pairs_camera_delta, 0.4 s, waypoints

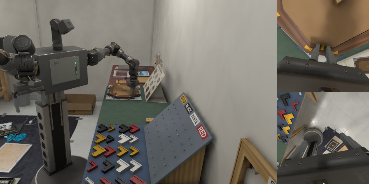R -507 65 1050, -5 93 37, -67 24 -70, 110. L -54 8 2126, -5 93 37, 68 -24 69, 22. Base. Camera 1643, 5 -93 -37

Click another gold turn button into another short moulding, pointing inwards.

R: position x=+0 y=+0 z=+1 rotation rx=+0.0 ry=+0.0 rz=+0.0 | L: position x=+3 y=-8 z=-8 rotation rx=-0.1 ry=+1.2 rz=+0.4 | base forward=+0 left=+0 turn_left=+0.0
